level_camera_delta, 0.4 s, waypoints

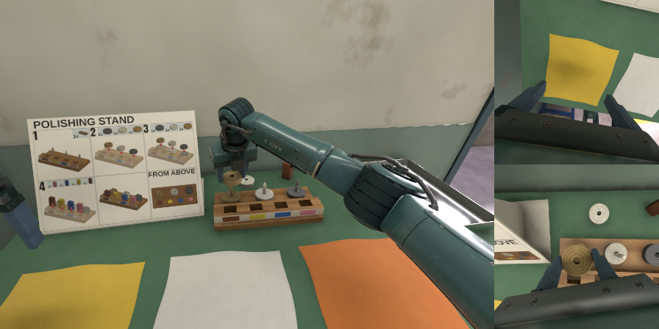R -43 356 522, -10 94 32, 94 -2 35, 55. L -365 259 214, 0 100 -1, 99 0 11, 110. Base. Head -6 31. Camera 468, 0 52 85, 100 0 0

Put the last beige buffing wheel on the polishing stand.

R495514505500500501494 L501500500 B500500500 E500500
